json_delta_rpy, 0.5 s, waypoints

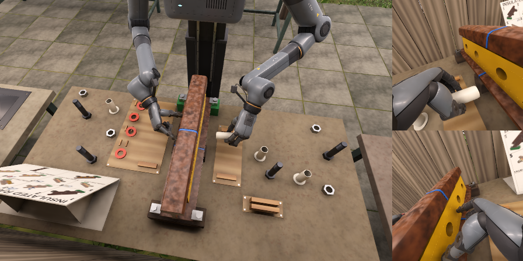R 435 -49 113, 0 87 -50, 99 -6 -11, 67, tips 17 -10 123, 29 103 125, 6 44 75, -13 40 67. L 433 159 92, 2 -37 -93, -100 -4 0, 24, tips 16 -25 123, 25 -66 125, 6 -64 124, -13 -42 57. Base. Camera 840 87 795, -51 -8 -86, -15 99 0

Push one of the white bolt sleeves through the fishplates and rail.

{"right": {"position": {"x": 0.0, "y": -0.1, "z": 0.1}, "thumb": {"thumb_x": -0.7, "thumb_y": -0.2, "thumb_z": -0.4}, "index": {"index_x": 0.1, "index_y": 0.7, "index_z": -0.6}, "middle": {"middle_x": 0.0, "middle_y": 0.0, "middle_z": -0.6}, "ring": {"ring_x": 0.1, "ring_y": -0.6, "ring_z": 0.4}}, "left": {"position": {"x": 1.5, "y": -49.7, "z": 24.5}, "rotation": {"roll": -5.1, "pitch": -0.3, "yaw": -1.7}, "grip": 0.09, "thumb": {"thumb_x": 2.1, "thumb_y": -16.7, "thumb_z": -4.3}, "index": {"index_x": -0.9, "index_y": 8.8, "index_z": -3.1}, "middle": {"middle_x": 0.0, "middle_y": 7.5, "middle_z": -2.6}, "ring": {"ring_x": 0.1, "ring_y": -0.2, "ring_z": -0.3}}}
